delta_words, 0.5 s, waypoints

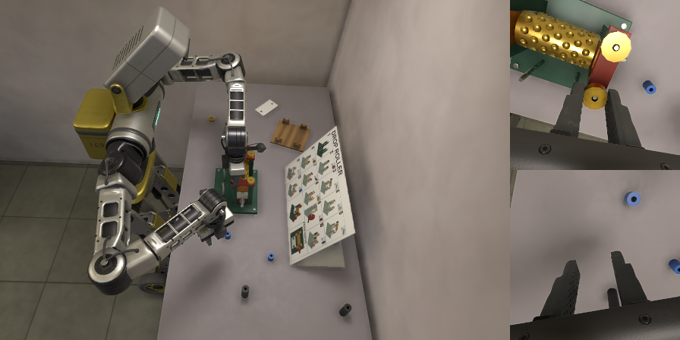R -64 1013 481, 0 100 0, 80 0 60, 36. L -8 989 693, 0 100 0, 12 0 -99, 24. Base. Camera 1166, 5 80 59, 100 -6 0

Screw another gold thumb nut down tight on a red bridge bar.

R right 0 tipaway 0 L down 3 cw 63 close 10 B500500500
